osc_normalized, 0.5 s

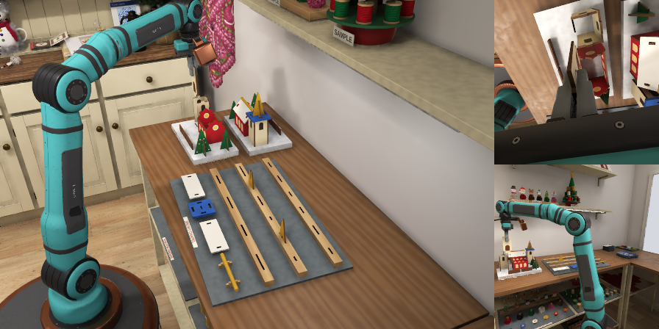R 702 214 258, 0 -1 -100, 96 -28 1, 3. Base. Camera -140 -1182 893, 51 66 -54, 78 -62 -2

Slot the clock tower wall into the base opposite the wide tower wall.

[0.009, 0.120, -0.581, 0.000, 0.000, 0.000, 0.99, 0.000, 0.000, 0.000]
